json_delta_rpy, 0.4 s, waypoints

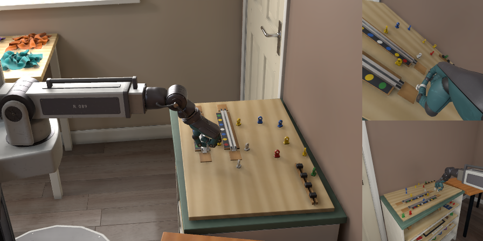R 623 -188 845, -7 2 -100, 96 -28 -7, 0, tips 18 41 104, 20 54 103, 7 32 70, -8 28 65, -17 31 56. Base. Camera 150 -1560 1793, 23 84 -50, 96 -29 -3

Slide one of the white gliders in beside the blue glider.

{"arm": {"position": {"x": -3.4, "y": 14.5, "z": -29.3}, "rotation": {"roll": -0.1, "pitch": -0.1, "yaw": -1.6}, "thumb": {"thumb_x": 4.5, "thumb_y": 25.5, "thumb_z": -23.5}, "index": {"index_x": 6.5, "index_y": -23.0, "index_z": -23.5}, "middle": {"middle_x": 0.0, "middle_y": 0.0, "middle_z": -0.6}, "ring": {"ring_x": -0.1, "ring_y": 0.1, "ring_z": -1.5}, "little": {"little_x": 0.3, "little_y": 0.1, "little_z": -0.1}}}
